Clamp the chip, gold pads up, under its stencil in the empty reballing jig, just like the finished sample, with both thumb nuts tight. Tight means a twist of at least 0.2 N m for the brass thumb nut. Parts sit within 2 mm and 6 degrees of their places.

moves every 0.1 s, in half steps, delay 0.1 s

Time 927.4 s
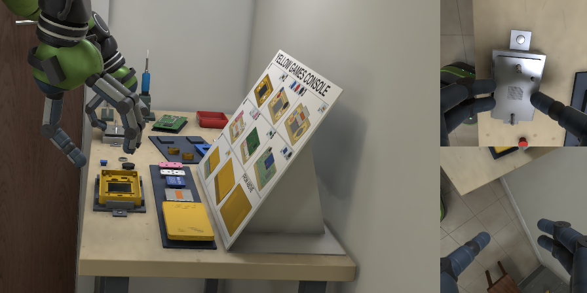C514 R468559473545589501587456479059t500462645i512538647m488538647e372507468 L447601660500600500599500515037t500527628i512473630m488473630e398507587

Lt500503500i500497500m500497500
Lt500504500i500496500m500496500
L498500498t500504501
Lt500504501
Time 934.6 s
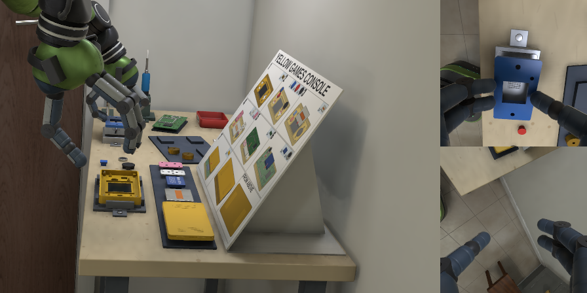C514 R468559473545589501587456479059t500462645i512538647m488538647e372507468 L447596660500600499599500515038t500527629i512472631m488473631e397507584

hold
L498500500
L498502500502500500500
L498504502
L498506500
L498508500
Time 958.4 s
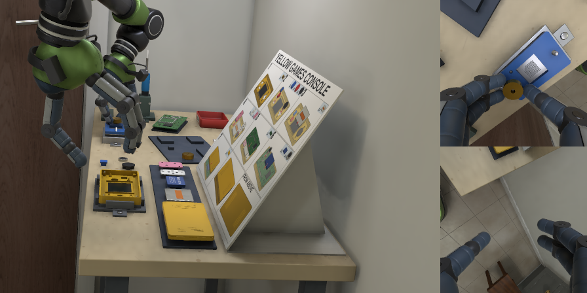C514 R468559474545589501587456479059t500462645i512538647m488538647e372507468 L446595668500600501452501412022t500521645i512482646m488482646e418493619

L500496498498350500500t500501500i500497500m500497500
L500496498498350500500t500501501m500497500
L500496498498350498500t500502501i500498501
L498498498500350498500
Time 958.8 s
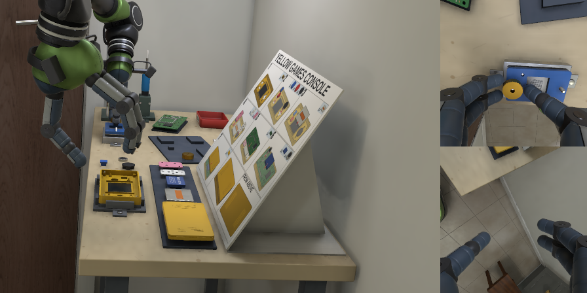C514 R468559473545589501587456479059t500462645i512538647m488538647e372507468 L447595668499600500531501405026t500522645i512479646m488479646e411497615

L498498498500350498500
L498498498500350498500
L500496500502350498500
L498496500502350498500
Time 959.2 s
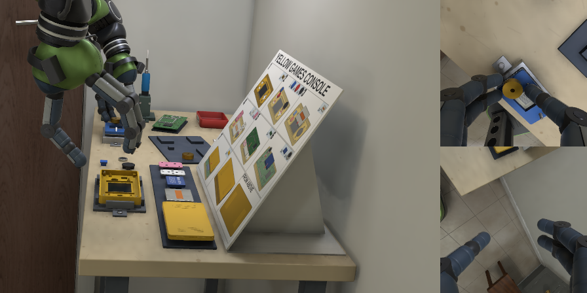C514 R468559473545589501587456479059t500462645i512538647m488538647e372507468 L446595668499600499590501457027t500523645i512478647m488479646e403503603

L498498500502350498500
L498498500504352499500t500497500i500505500m500504500
L498498500504362499500t500496500m500505500
L498496500504374499500i500506500
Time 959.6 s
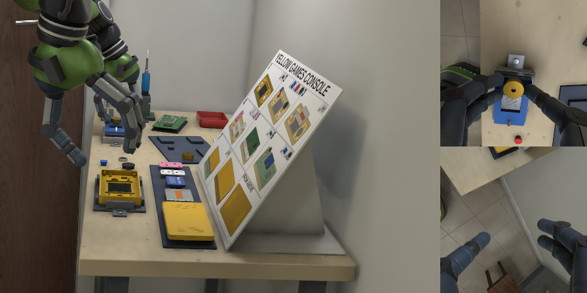C514 R468559473545589501587456479059t500462645i512538647m488538647e372507468 L446595668498600498594502535022t500521645i512481647m488481646e399506589

L500496502506404497500t500499500i500504500m500504500
L500498502504468497500t500495498i500504498m500503499
L500498500504532497500t500488495i500508496m500507497
L500498500502582500500t500484494i500511496m500510496
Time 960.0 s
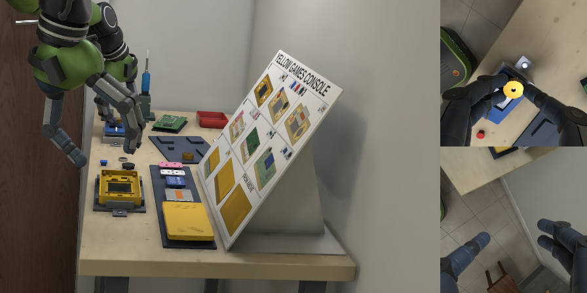C514 R468559473545589501587456479059t500462645i512538647m488538647e372507468 L446595668500600499579501561017t500519644i512485646m488485646e398507586

L500496498502616500500i500510496
L500496498500634498500t500483494i500512496m500511496
L500496498499646496500t500483493i500512495
L500496498499650496500
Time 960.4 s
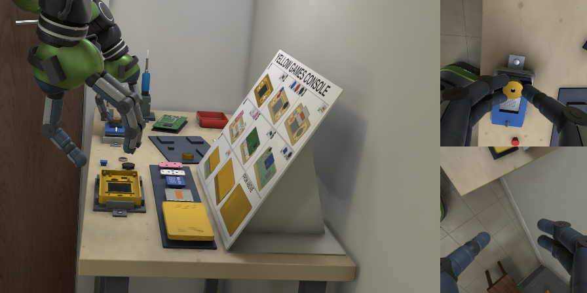C514 R468559473545589501587456479059t500462645i512538647m488538647e372507468 L447595668498600500600502501015t500518644i512486646m488486645e400505594

L497496496499652496500
L497496496497652496500
L497496496496652499500
L497496496496652501500
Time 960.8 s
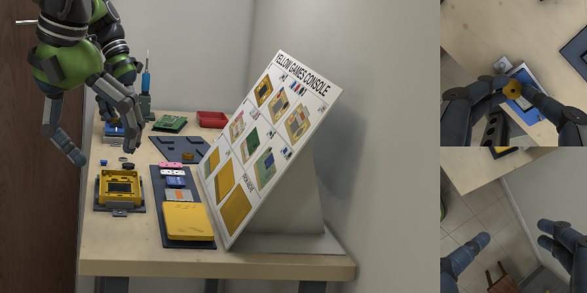C514 R468559473545589501587456479059t500462645i512538647m488538647e372507468 L446596668499600501569501428014t500517644i512486646m488486645e406501608

L497494496496652501500
L495494497496652501500
L496494499496652501500
L496496499496652501500
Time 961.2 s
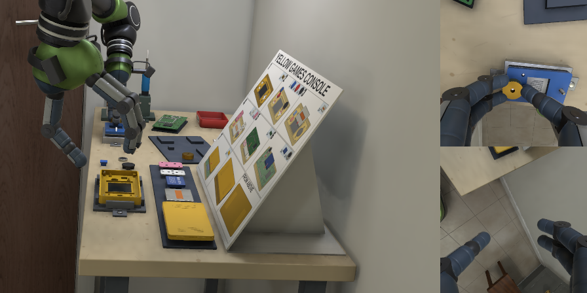C514 R468559473545589501587456479059t500462645i512538647m488538647e372507468 L446596668500600501495501400014t500517644i512486646m488486645e414495618

L496496499498652502500
L496496499498652502500
L496496499498652502500
L496496499498652502500
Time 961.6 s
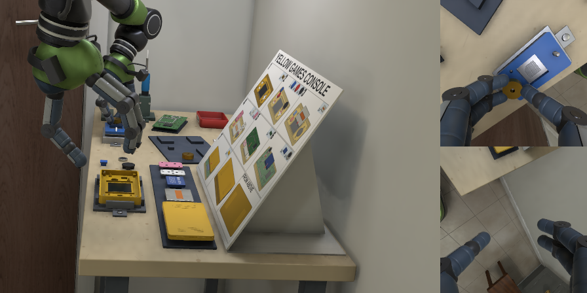C514 R468559473545589501587456479059t500462645i512538647m488538647e372507468 L446596668501600500424501435014t500517644i512486646m488486645e419494617

L496496499500652502500
L496496499500610502500t500492497i500507498m500506498
L497496496501526504500t500499500i500501500m500501500
L497496496500442502500t500502500i500499500m500499500
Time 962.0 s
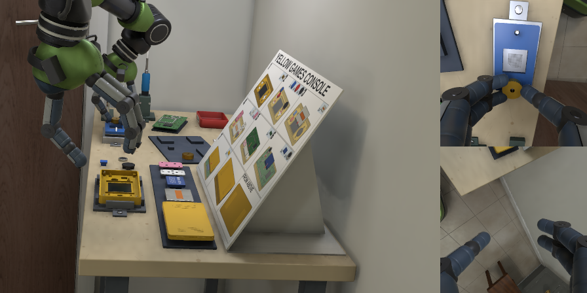C514 R468559473545589501587456479059t500462645i512538647m488538647e372507468 L446595668501600500400501491015t500517644i512485646m488485646e418498609

L497496496500386502500t500503500i500498500m500498500
L497498496500362502500i500497500
L497496496498354502500
L497496496498350500500
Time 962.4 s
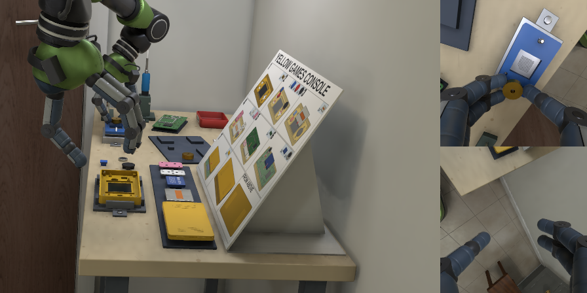C514 R468559474545589501587456479059t500462645i512538647m488538647e372507468 L446596668500600501427501432021t500520644i512483646m488483646e420494617

L497496496498350500500
L497496496498350498500t500499500m500500499
L500496498498350498500i500498500m500498500
L500496498500350498500
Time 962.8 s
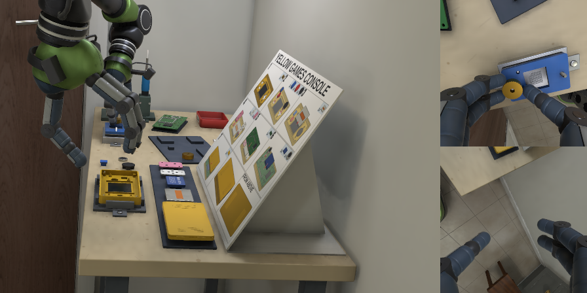C514 R468559473545589501587456479059t500462645i512538647m488538647e372507468 L446595668499600501499501400021t500520644i512482646m488482646e414495618

L500496498500348498500
L500498498500348498500t500501500i500499500m500499500
L500498498500350498500t500502501i500499500m500498500
L500496500500350498500
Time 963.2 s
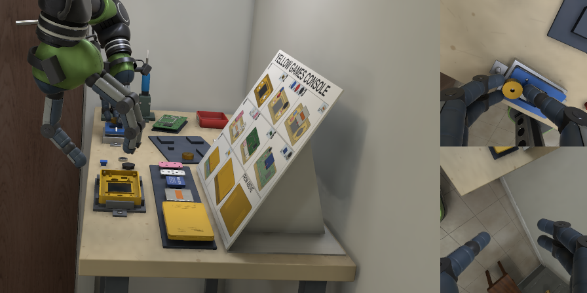C514 R468559473545589501587456479059t500462645i512538647m488538647e372507468 L447595668498600500579501438024t500521645i512480646m488480646e406501608

L500496500502350498500i500499500
L498496500502348498500t500501500
L498498500504348497500t500501500i500499500
L498496500504356497500t500496501i500504501m500503501
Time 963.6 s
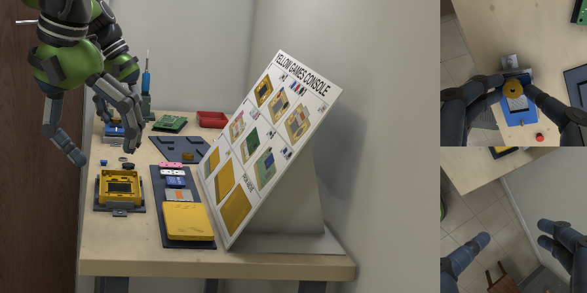C514 R468559473545589501587456479059t500462645i512538647m488538647e372507468 L446595668498600498600502505026t500522645i512479646m488479646e400505594

L498498500504368497500t500496501
L498498502504380499500t500496500i500505500m500504500
L498498502504408499500t500499500i500501500m500501500
L499498504506444499500t500494498i500504499m500503499
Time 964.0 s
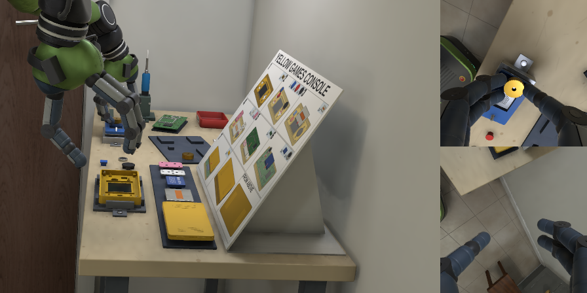C514 R468559473545589501587456479059t500462645i512538647m488538647e372507468 L447595668499600498575502566020t500520646i512483647m488482647e398507586

Lt500487495i500509497m500508497
Lt500481491i500514494m500513495
Li500514494
Lt500482493i500515494m500512496
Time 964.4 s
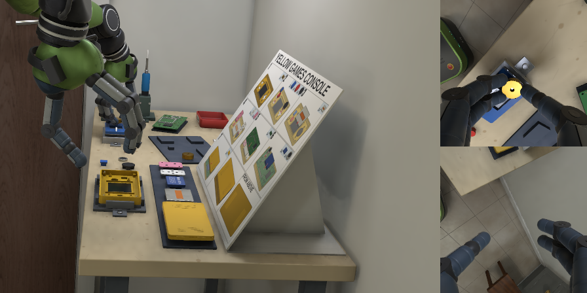C514 R468559473545589501587456479059t500462645i512538647m488538647e372507468 L447595668500600500567500574015t500516644i512484646m488485646e398507584

hold
L496496499500520500500t500483493
L496498499500552500500
L496498499500582500500
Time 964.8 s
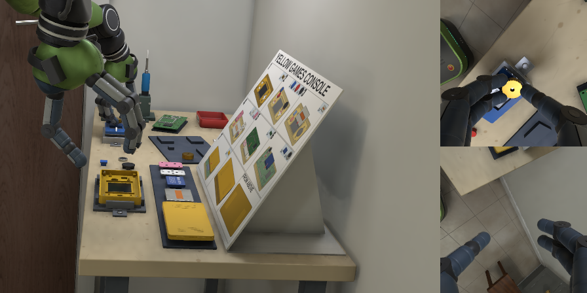C514 R468559473545589501587456479059t500462645i512538647m488538647e372507468 L447595668500600499573501568015t500517645i512484646m488486645e398507585

L498498498500608500500
L498498498500628498500
L498496498500642498500
L498496498499650496500
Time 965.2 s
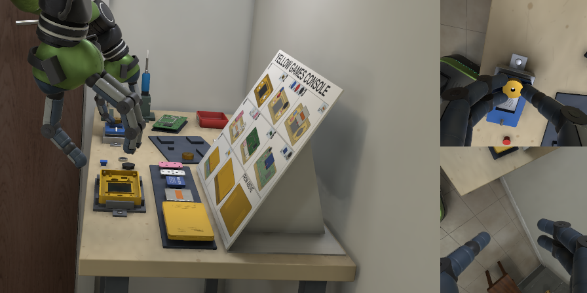C514 R468559473545589501587456479059t500462645i512538647m488538647e372507468 L447595668498600499599502514014t500517645i512484646m488487645e400506592

L498496498499654496500
L498496498499654496500
L498496498497654496500
L498496498498652498500
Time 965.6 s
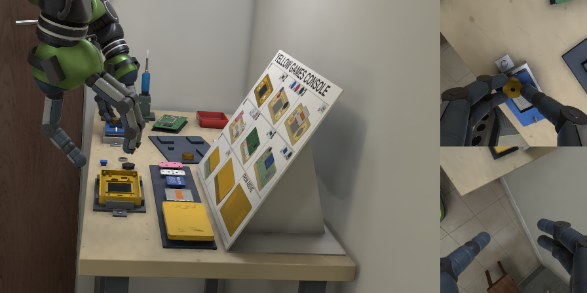C514 R468559473545589501587456479059t500462645i512538647m488538647e372507468 L446595668499600501578502437014t500517645i512484646m488487645e405502605

L498496498496652499500
L498496498496652499500
L498496498496652501500
L498496498496652501500
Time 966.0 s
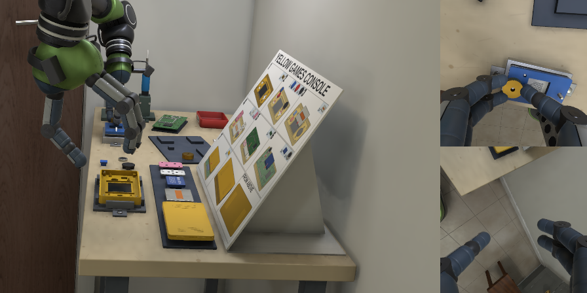C514 R468559473545589501587456479059t500462645i512538647m488538647e372507468 L446596668500600501508501400014t500517645i512484646m488487645e413496617

L498496498496652501500
L498496498498654500500
L498496498498654500500
L498496498498654502500
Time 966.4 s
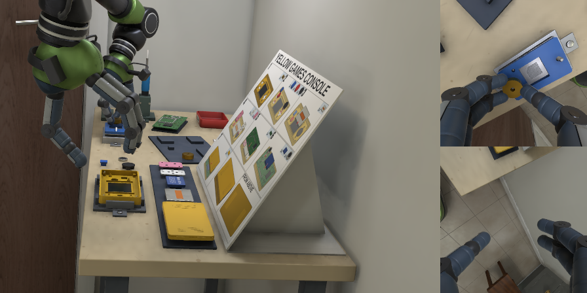C514 R468559473545589501587456479059t500462645i512538647m488538647e372507468 L446595668501600501433501426014t500517645i512484646m488487645e419494618

L498496498498652502500
L498496498498646502500t500485494i500514495m500508497
L497496496500580502500t500494498i500506498m500503499
L497498494500492502500t500501500i500499500m500499500
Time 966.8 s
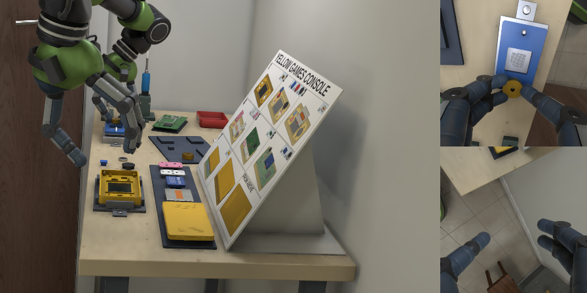C514 R468559473545589501587456479059t500462645i512538647m488538647e372507468 L446595668501600500401501490015t500517645i512484647m488486646e418498609

L497498494500416502500t500502500i500498500m500499500
L497498494498374502500t500503500i500497500m500498500
L497498496498358502500t500503500i500497500m500498500
L499498496498352500500i500497500m500498499
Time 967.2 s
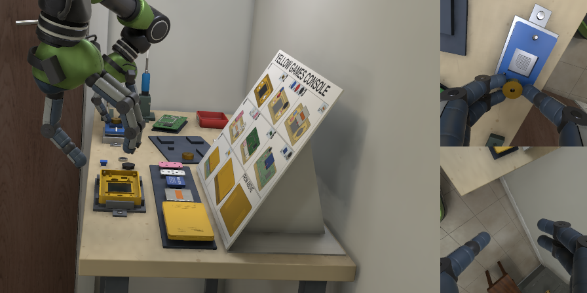C514 R468559473545589501587456479059t500462645i512538647m488538647e372507468 L446596668500600501419501441021t500520645i512482646m488483646e420494616

L497496496498352500500t500502500i500497500
L497496496498350500500t500502500i500497500m500499500
L500496498498350500500
L500496498498350498500i500499500
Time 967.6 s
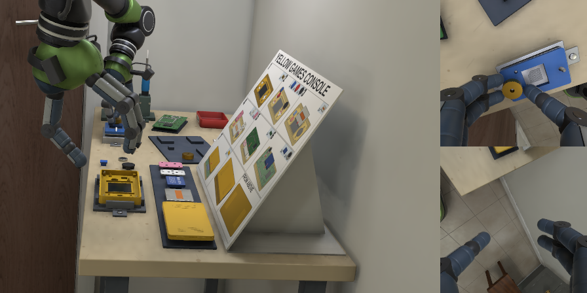C514 R468559473545589501587456479059t500462645i512538647m488538647e372507468 L446595668499600501487501401025t500522645i512479646m488481646e415494619

L500498498500350498500m500498500
L500498498500350498500
L500498498500350498500t500500501m500497501
L500496498500350498500
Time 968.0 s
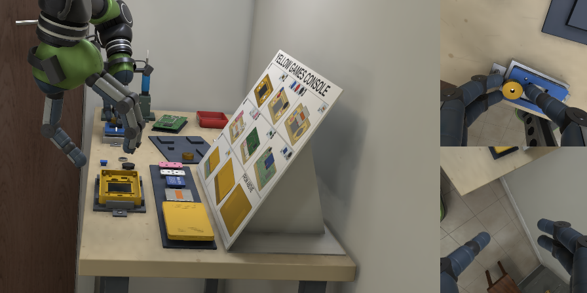C514 R468559473545589501587456479059t500462645i512538647m488538647e372507468 L446596667498600500563501422026t500522645i512478646m488479646e407500610

L500496502502350498500
L500498502502350498500t500502500
L498498502502350498500
L498498500504350499500t500498500i500502500m500502500
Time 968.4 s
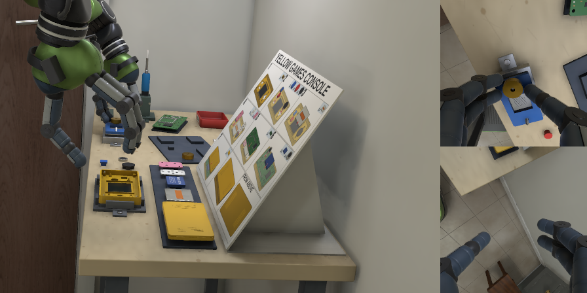C514 R468559473545589501587456479059t500462645i512538647m488538647e372507468 L447595668499600499600501492027t500523645i512478646m488478647e401505596

L498498500504360499500t500496500i500504500m500505500
L496498501504372499500t500501500
L496498503504394499500i500504500m500505500
L498498502504454499500i500504500
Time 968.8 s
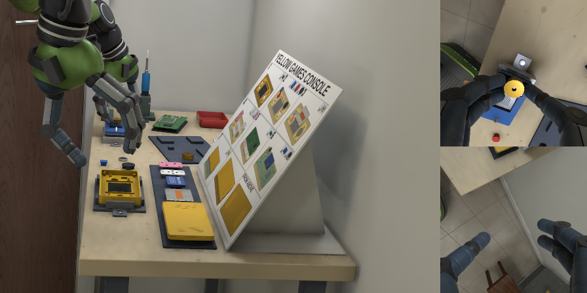C514 R468559473545589501587456479059t500462645i512538647m488538647e372507468 L446595668499600498577502564023t500523645i512483646m488484647e398507586

L500498502504520499500t500495499i500502499m500502499
L502498500502574500500t500488496i500506497m500506497
L500498500502610498500t500500501i500500501m500501500
L500498500502632498500t500499500i500501500m500501500
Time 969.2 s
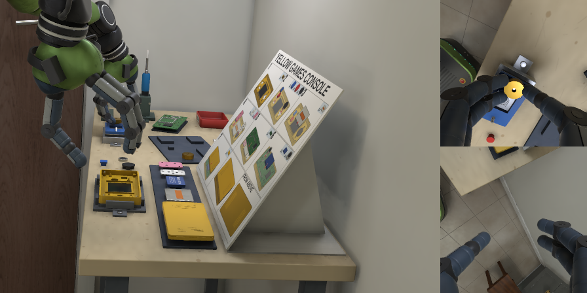C514 R468559473545589501587456479059t500462645i512538647m488538647e372507468 L446595668498600499591502541017t500519644i512485645m488486646e399506588

L500498498499644496500t500492497i500506498m500507498
L500498498499648496500t500484493i500512495m500512495
L500498498497650496500t500484493m500512495
L500496498497650496500t500485494i500512496m500512495
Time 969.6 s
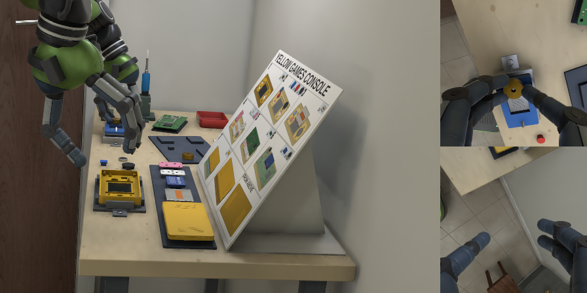C514 R468559473545589501587456479059t500462645i512538647m488538647e372507468 L446596668499600501594501465014t500518643i512486645m488487645e403504600

L497496496498650498500
L497496496498650498500
L497496496498650500500
L497496496496652501500
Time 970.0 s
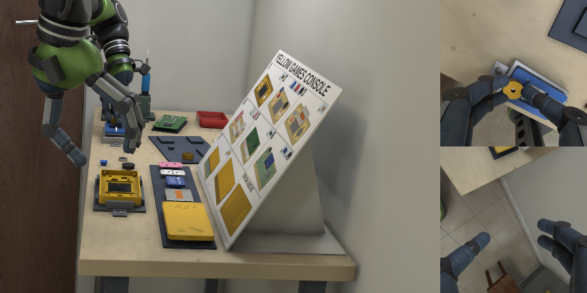C514 R468559473545589501587456479059t500462645i512538647m488538647e372507468 L446596668500600502539501408013t500517643i512486645m488487645e409498614

L497496496496652503500
L495496497498652502500
L495496497498650502500
L495496497498650502500
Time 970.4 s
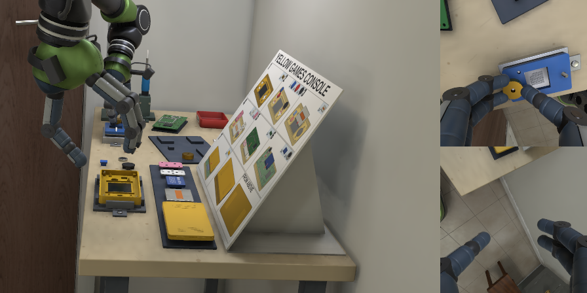C514 R468559474545589501587456479059t500462645i512538647m488538647e372507468 L446596668501600501460501409013t500517643i512486645m488487645e417493619

L496496499498650502500
L496496499500652502500
L496496499500652502500
L496496499503626504500t500491497i500508497m500508497
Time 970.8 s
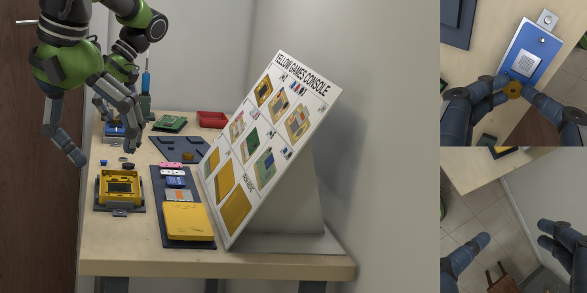C514 R468559473545589501587456479059t500462645i512538647m488538647e372507468 L446596668502600499406501466013t500517643i512486646m488487645e419496613

L495496497503544504500t500498499i500502499m500502499
L495496497503458504500t500501500i500499500m500499500
L497498496502394502500t500502500i500498500m500498500
L497498496500366502500t500503500i500498500
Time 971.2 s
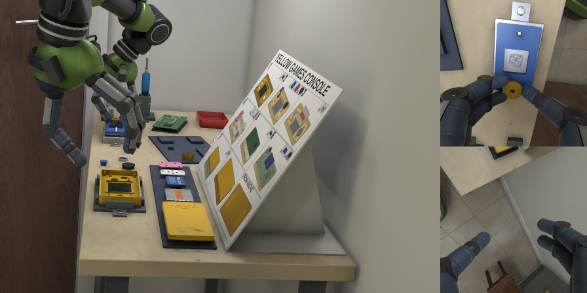C514 R468559473545589501587456479059t500462645i512538647m488538647e372507468 L446596668501600500405501468017t500519644i512485646m488484646e419496612

L498498498500354502500t500502500i500498500
L498496498498352500500
L498496498498350500500t500499500
L498496498498350500500t500498500m500502499
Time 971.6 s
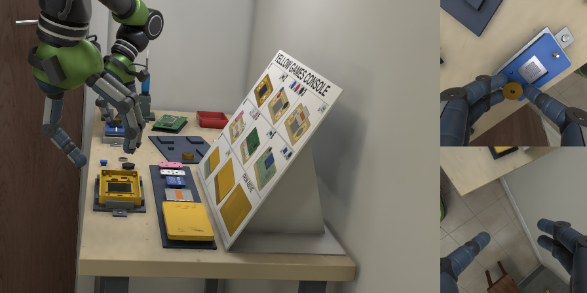C514 R468559474545589501587456479059t500462645i512538647m488538647e372507468 L446596668500600500456500410020t500521644i512483646m488483646e418493620

L498496498498348500500
L498496498500348500500
L497498496500348498500t500498500
L500498498500350498500
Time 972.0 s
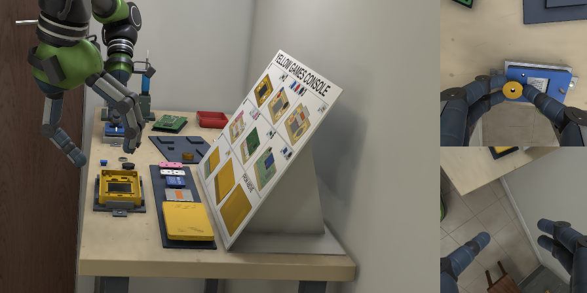C514 R468559473545589501587456479059t500462645i512538647m488538647e372507468 L446596668499600500544501410019t500519644i512483646m488484645e410497615

L500498498500350498500
L500496500500350498500t500499499
L500496500502348498500
L498496500502348498500
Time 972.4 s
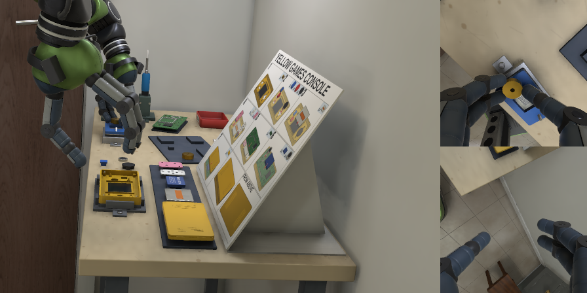C514 R468559473545589501587456479059t500462645i512538647m488538647e372507468 L447596668499600499592501461018t500519643i512482646m488484645e403503602

L498498500502348498500
L498496500504354497500t500500501i500502500
L498496500504366499500t500493498i500507498m500506498
L498498500504378499500t500486495i500512496m500511497
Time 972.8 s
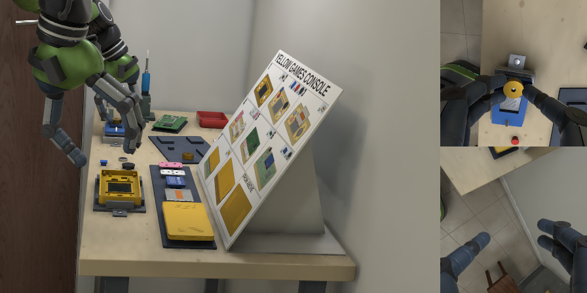C514 R468559473545589501587456479059t500462645i512538647m488538647e372507468 L446596668499600498592502538017t500519644i512484646m488485645e399506589

L498496502504402499500t500484494i500511496m500510497
L498496502506436497500t500484494i500511496m500509497
L498496502i500512496
L498496502504488499500m500509497
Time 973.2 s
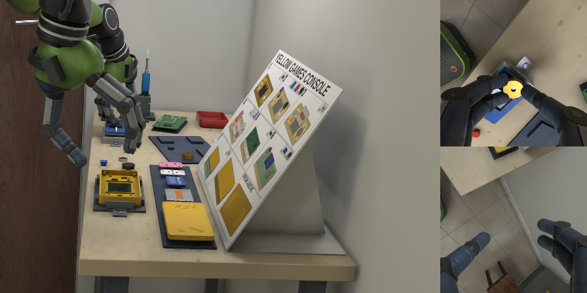C514 R468559473545589501587456479059t500462645i512538647m488538647e372507468 L447596668500600499568501573014t500517643i512485646m488488645e398507584

hold
Lm500510496
hold
hold
L498498500500532500500
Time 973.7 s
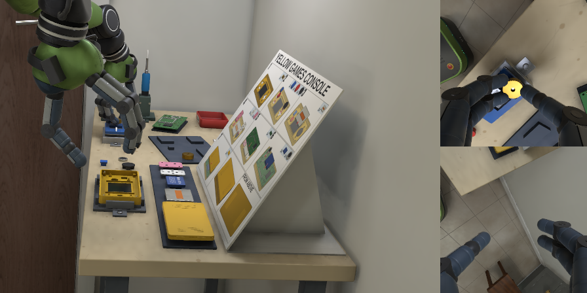C514 R468559473545589501587456479059t500462645i512538647m488538647e372507468 L447595668500600499567500574014t500517643i512485646m488487645e398507584

L498498498500564500500
L498498498500596500500
L498498498500620498500
L498498498502636498500
